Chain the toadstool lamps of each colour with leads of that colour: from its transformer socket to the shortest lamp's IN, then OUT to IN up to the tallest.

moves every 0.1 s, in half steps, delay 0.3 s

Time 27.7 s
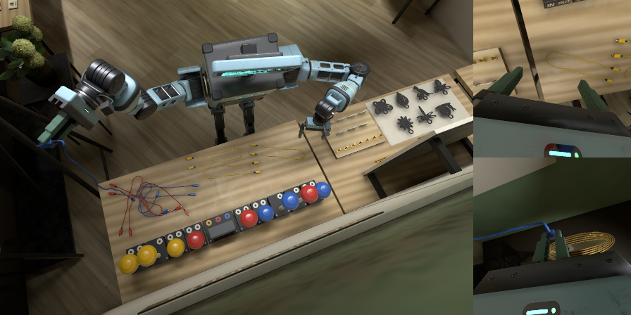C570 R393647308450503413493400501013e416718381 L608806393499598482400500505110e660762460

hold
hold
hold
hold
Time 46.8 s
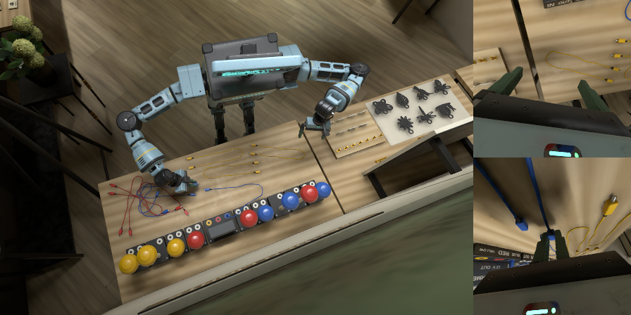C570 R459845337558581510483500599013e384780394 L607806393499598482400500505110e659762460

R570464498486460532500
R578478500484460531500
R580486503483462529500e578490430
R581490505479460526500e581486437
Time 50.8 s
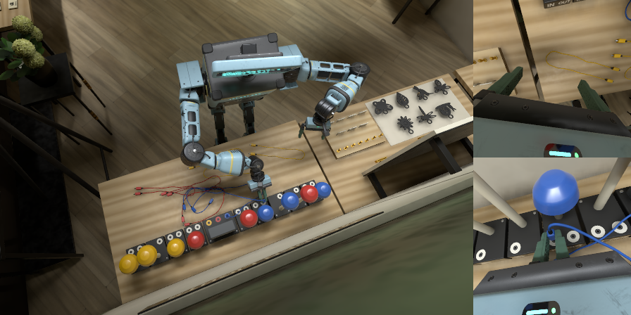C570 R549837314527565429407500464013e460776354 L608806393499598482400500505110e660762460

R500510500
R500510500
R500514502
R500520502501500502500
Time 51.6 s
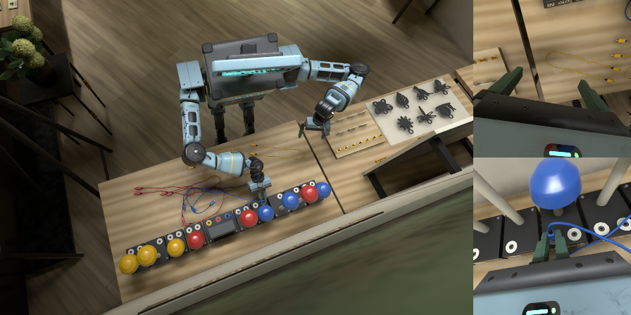C570 R550841314527565429407499464013e461779354 L607806393499598482400500505110e659762460

hold
R498526501
R498536501506500501500
R497542503508500502500e506512501
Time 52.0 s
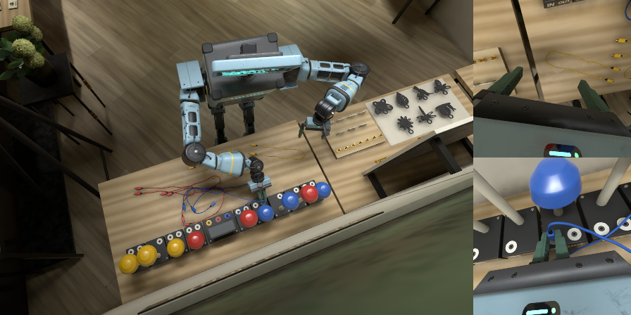C570 R550841314527564428407499464013e461779354 L607806393499598482400500505110e659762460

R499540504
hold
R497540503509498504500
hold
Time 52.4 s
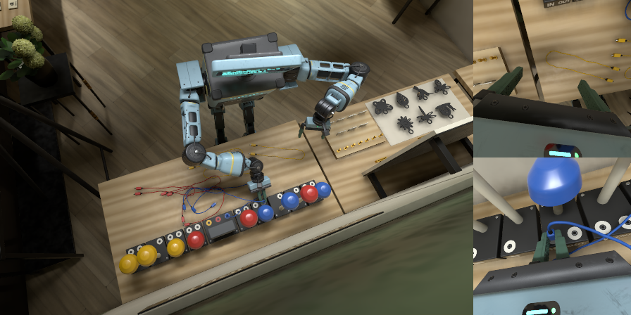C570 R550842314527564428407500464013e462780355 L607806393499598482400500505110e660762460

hold
hold
hold
hold
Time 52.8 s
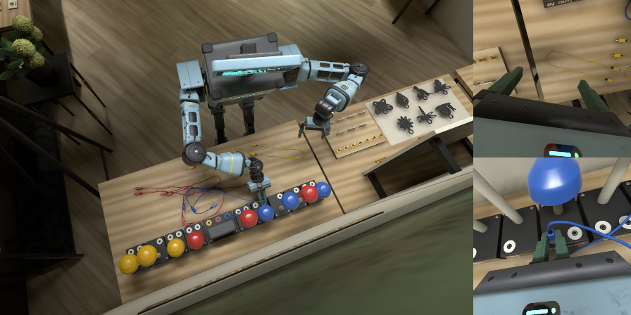C570 R550842314528564428407500464013e462780355 L607806393499598482400500505110e660762460

hold
hold
hold
hold
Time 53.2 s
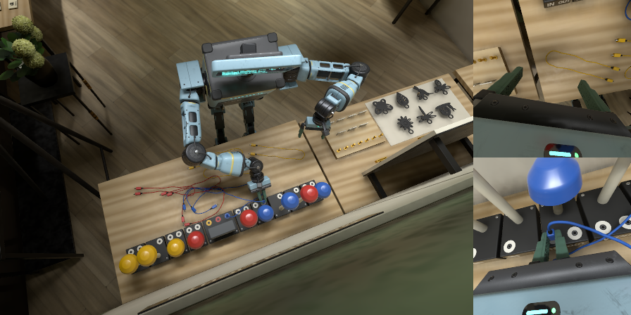C570 R550842314528564428407500464013e462780355 L607806393499598482400500505110e660762460

hold
hold
hold
hold
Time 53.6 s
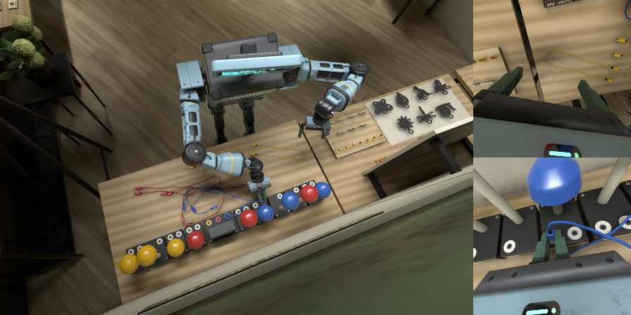C570 R550842314528564428407500464013e462780355 L607806393499598482400500505110e660762460

hold
hold
hold
hold
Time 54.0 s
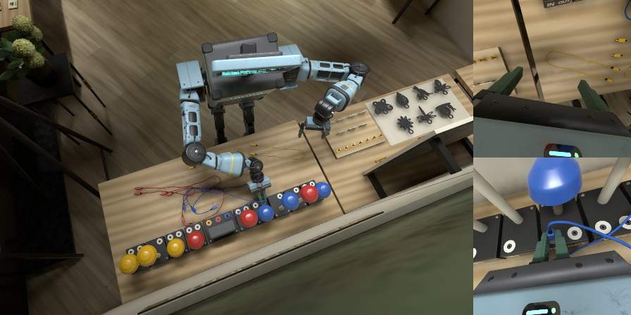C570 R550842314528564428407500464013e462780355 L607806393499598482400500505110e660762460

R499530504
R500520502507500504500
R500508502506500501500
R500500500504500501513
R500498500
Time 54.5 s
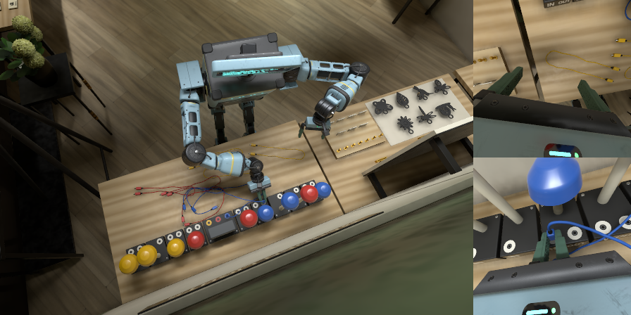C570 R550842314527564428407500464013e462780355 L607806393499598482400500505110e660762460

hold
hold
hold
hold
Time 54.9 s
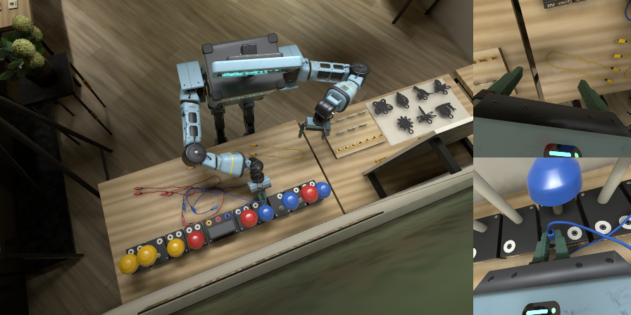C570 R550842314527565429407500464013e461780354 L608806393499598482400500505110e660762460

R500500502
R499496506
R495490513
R488480524
R483470535500498500510e480476497
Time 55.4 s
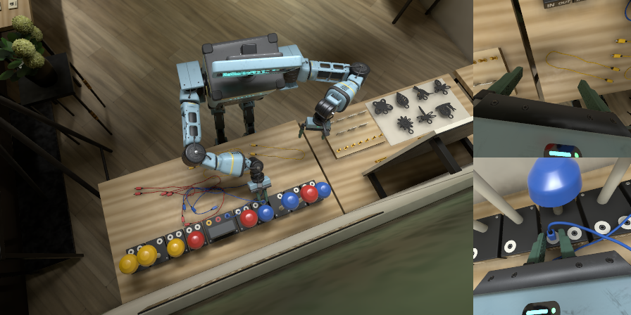C570 R550842314527565429407500464026e461779354 L608806393499598482400500505110e660762460

R478466542503490503500e466466496
R473468543509480504500e451462497
R463478541517468508500
R456482537520456513500
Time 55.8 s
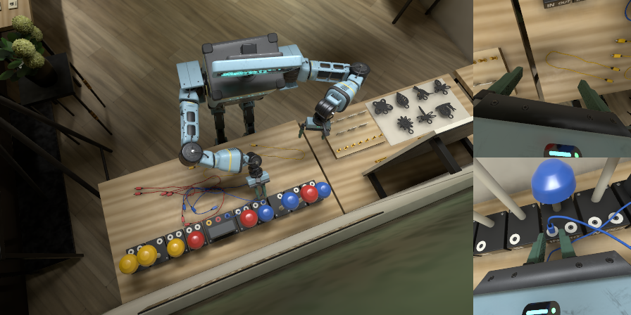C570 R547836321528565430407500462034e458776354 L608805393499598482400500505110e660762460

R449488533519452515500
R444494528519452515500e428450516
R441498523519452517500
R440498517516452518500
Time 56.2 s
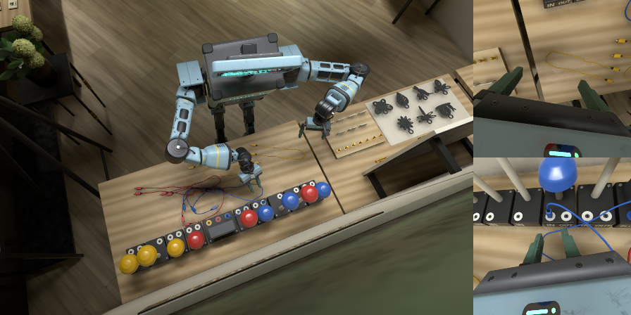C570 R538831329539575447421499439036e444768354 L607806393499598482400500505110e660762460

R440500510515454522500
R437500503513454524500
R438500500509452523500
R439502498509452523500
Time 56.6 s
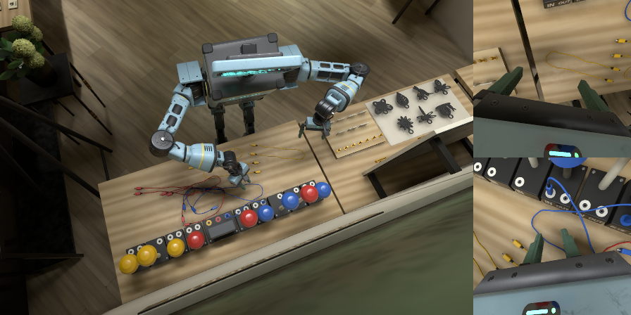C570 R525830333543586473447499415036e429757358 L607806393499598482400500505110e660762460

R439500496507452524500
R438500493505452524500
R439502489502452525500e495494503
R438502485498452524500e502492500
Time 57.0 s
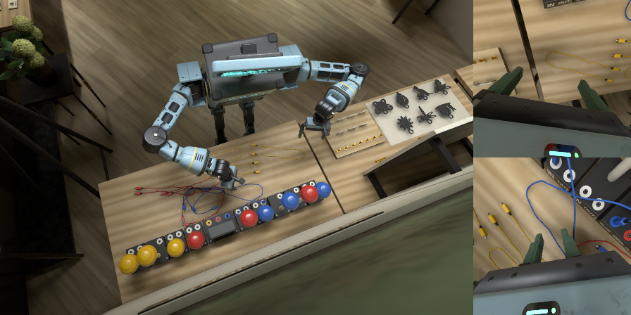C570 R511830333533594493480500402036e423754361 L607806393499598482400500505110e660762460

R440500484496452524500e500490502
R438502483494452525500e500490502
R441502482492454525500e497490503
R441502480490454524500e493494504
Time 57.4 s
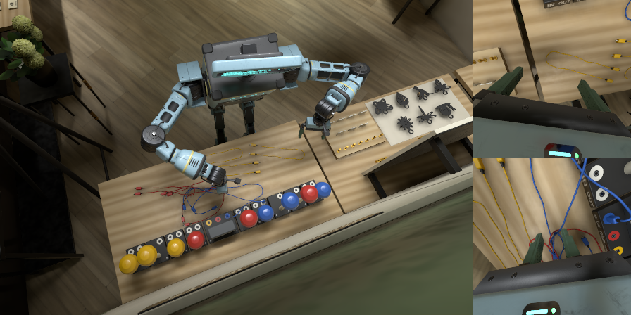C570 R497830330516599503517500401036e421754361 L608806393499598482400500505110e660762460

R439500479487454521500e483490510
R439500479485452521500e481488512
R441502480485454519500e478490513
R442502478483454519500
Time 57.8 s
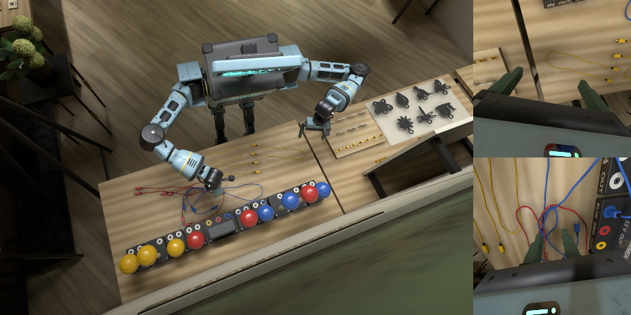C570 R484830326497600498551500414036e420752362 L608806393499598482400500505110e660762460

R442502478482452516500
R444502476480454514500e453514526
R442502476478454513500e441526533
R442502476477454511500
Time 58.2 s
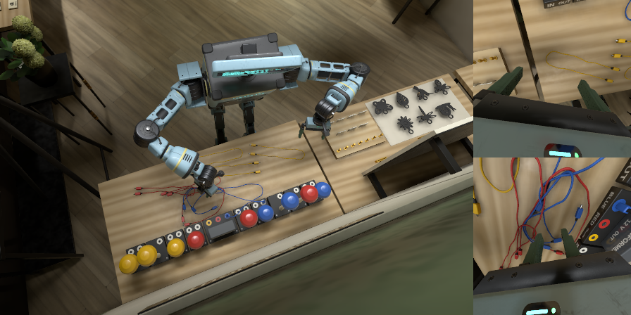C570 R470830321487598483578500438036e415750365 L608806393499598482400500505110e660762460

R442502476475454508500e435530546
R444506476476454507500e434534554
R443506474476454505500
R445506472475452502500
